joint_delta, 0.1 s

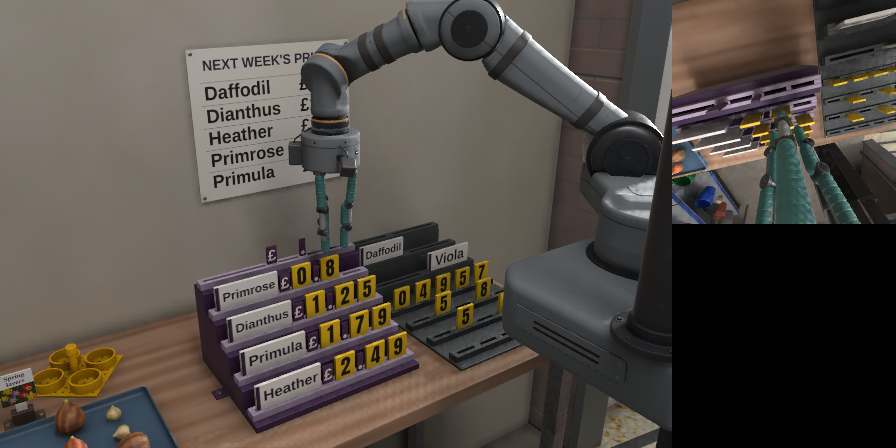R joints 38 -80 46 70 -21 75 -10, 525 209 205, 0 1 -100, 50 -86 -1, 30. Torso joints 822. Base. Camera -351 717 623, 80 -48 -36, -52 -86 -2

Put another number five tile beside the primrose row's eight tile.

R540471453548499501489500 B500500500
